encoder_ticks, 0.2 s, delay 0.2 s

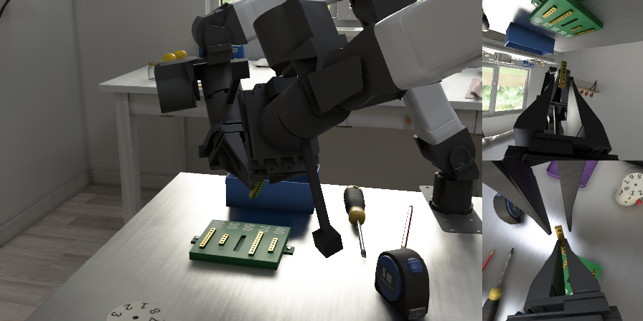R joints 16 29 83 75 49 78, 374 -61 127, -27 60 -75, 90 43 2, 8. L joints 42 1 119 1 70 -13, 362 -35 139, 38 -79 -49, 91 42 3, 24. Camera 320 600 375, 10 -94 -32, -99 -11 0
2229,2382,2987,2907,2608,2930,8,2524,2059,3402,2060,2848,1898,24

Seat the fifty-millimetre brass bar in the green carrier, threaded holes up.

2229,2382,2987,2905,2608,2931,0,2525,2059,3403,2055,2847,1898,0
